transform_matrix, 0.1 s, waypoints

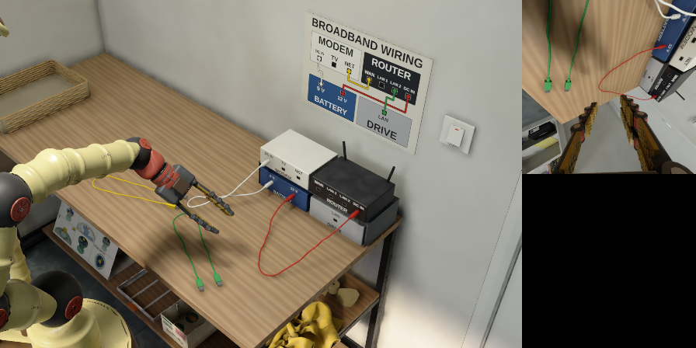R 476 74 162, 59 -44 -68, 81 34 48, 46. Camera 24 -1048 1277, 36 69 -62, 89 -45 0
matrix: -0.020 0.808 0.589 0.476 0.834 0.338 -0.436 0.074 -0.552 0.483 -0.680 0.162; gripper: 0.046

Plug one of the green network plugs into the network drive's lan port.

matrix: 0.101 0.937 0.335 0.453 0.810 0.118 -0.575 0.050 -0.578 0.329 -0.747 0.137
